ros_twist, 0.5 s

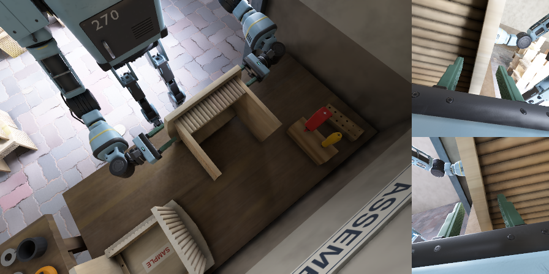R 464 -97 157, -6 100 2, 99 6 -10, 58. L 449 250 160, 5 -100 0, -99 -5 10, 58. Base. Camera 798 -108 880, -30 15 -94, 58 81 -6

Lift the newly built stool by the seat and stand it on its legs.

right_twist: {linear: {x: 0.000, y: 0.025, z: 0.001}, angular: {x: 0.00, y: 0.00, z: 0.00}}
right_gripper: {position: 0.058}
left_twist: {linear: {x: 0.001, y: -0.028, z: -0.001}, angular: {x: 0.00, y: 0.01, z: 0.00}}
left_gripper: {position: 0.058}
cmd_vel: {linear: {x: 0.000, y: 0.000}, angular: {z: 0.000}}
